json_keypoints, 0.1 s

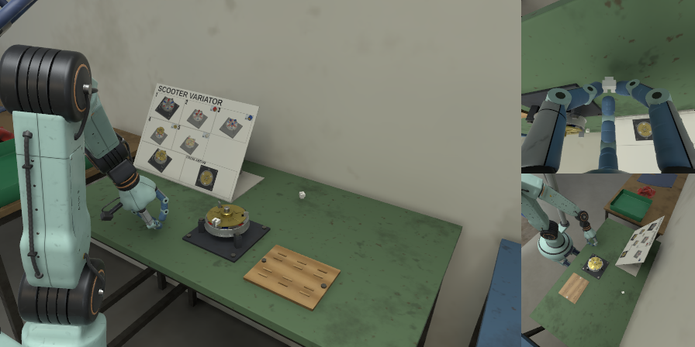R 310 96 888, 40 -14 -91, 72 66 22, 14, tips 0 -15 147, 15 10 147, -9 6 145. Base. Camera -375 -585 1523, 78 43 -47, 49 -87 2
{"arm": {"points": [262.2, 112.8, 996.6, 297.9, 85.4, 884.1, 322.1, 107.5, 891.4], "thumb": [0.0, -15.1, 146.6], "index": [15.3, 9.5, 146.6], "middle": [-9.4, 5.9, 144.6]}, "base": [0.0, 0.0, 0.000]}

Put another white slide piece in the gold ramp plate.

{"arm": {"points": [284.3, 88.8, 1023.5, 319.4, 61.5, 911.6, 335.6, 72.7, 915.7], "thumb": [0.0, -11.1, 145.0], "index": [11.7, 4.3, 144.4], "middle": [-9.3, 5.9, 144.7]}, "base": [0.0, 0.1, 0.000]}
